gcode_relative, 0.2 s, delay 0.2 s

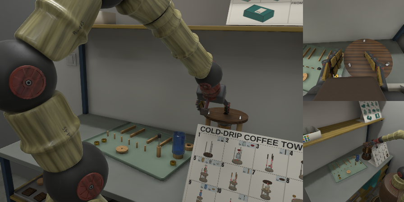R 582 -307 1102, 77 -16 -62, -24 -97 -4, 81. Base. Camera -361 -225 1397, 94 17 -28, 19 -98 2

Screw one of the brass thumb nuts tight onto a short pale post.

G91 G1 X0.7 Y10.0 Z34.7 A0.2 B0.5 C-0.5 S81.1
